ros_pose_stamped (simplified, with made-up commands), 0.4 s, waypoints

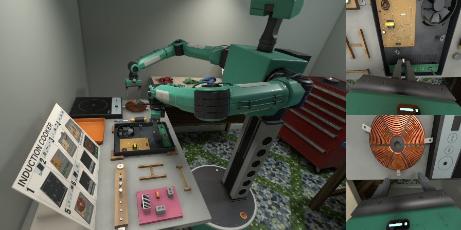R 636 -517 68, 0 0 -100, 99 17 0, 80. L 559 -5 111, 0 1 -100, -21 -98 -1, 11. Base. Camera 724 764 661, -27 -82 -50, -96 25 12
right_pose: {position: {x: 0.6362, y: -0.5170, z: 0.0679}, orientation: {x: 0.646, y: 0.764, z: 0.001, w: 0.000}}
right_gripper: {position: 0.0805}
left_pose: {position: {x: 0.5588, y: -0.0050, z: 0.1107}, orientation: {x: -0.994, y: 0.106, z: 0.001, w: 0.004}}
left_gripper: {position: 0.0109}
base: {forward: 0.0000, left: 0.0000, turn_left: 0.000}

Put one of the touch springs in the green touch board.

right_pose: {position: {x: 0.6359, y: -0.5170, z: 0.0684}, orientation: {x: 0.646, y: 0.764, z: 0.001, w: 0.000}}
left_pose: {position: {x: 0.4995, y: -0.0730, z: 0.1017}, orientation: {x: -1.000, y: 0.011, z: 0.003, w: 0.001}}
left_gripper: {position: 0.0000}
